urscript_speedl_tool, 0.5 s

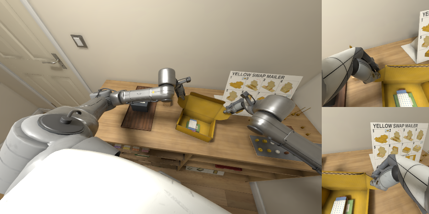R 369 489 354, -42 89 18, 66 16 74, 0, tips 17 41 134, 25 54 135, 6 55 135, -11 55 131. L 137 488 458, 42 89 -19, -10 -16 -98, 0, tips 17 -42 134, 24 -56 135, 7 -56 136, -11 -56 131. Base. Head 26 52. Camera 666, 0 79 61, 100 0 0

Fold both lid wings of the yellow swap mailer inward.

speedl(in_tool([-0.001, -0.023, 0.005, -0.18, 0.17, 0.65]), a=5) # right
rq_move(255) # right
set_thumb([-0.002, 0.000, 0.000]) # right
set_index([0.000, 0.000, 0.000]) # right
set_middle([0.000, 0.001, 0.002]) # right
set_ring([0.000, 0.000, 0.000]) # right
speedl(in_tool([0.000, 0.021, 0.005, 0.17, 0.16, -0.64]), a=5) # left
rq_move(255) # left
set_thumb([0.000, 0.000, 0.000]) # left
set_index([0.001, -0.003, 0.000]) # left
set_middle([0.000, 0.001, -0.002]) # left
set_ring([0.000, 0.000, 0.000]) # left
set_base([0.000, 0.000, 0.000])
set_head([0.00, 0.00])
